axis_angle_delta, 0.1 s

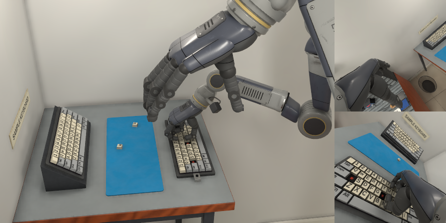R 445 -279 16, -1 0 -100, 100 9 -1, 10, tips 18 29 108, 18 63 108, 6 45 63, -11 43 55, -22 42 51. L 454 274 474, 0 0 -100, -100 0 0, 96, tips 15 12 123, 21 -106 124, 4 -106 125, -12 -107 122, -28 -104 102. Base. Camera 498 743 750, -1 -85 -52, -100 1 0

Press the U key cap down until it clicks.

right position: 0.0 0.0 0.0; gripper: 1.2; thumb: 0.0 0.0 -0.1; index: 0.0 0.2 0.0; middle: 0.0 -0.1 0.6; ring: 0.0 -0.2 0.6; little: 0.0 -0.2 0.5
left position: 0.0 0.0 0.0
base: 0.0 0.0 0.0
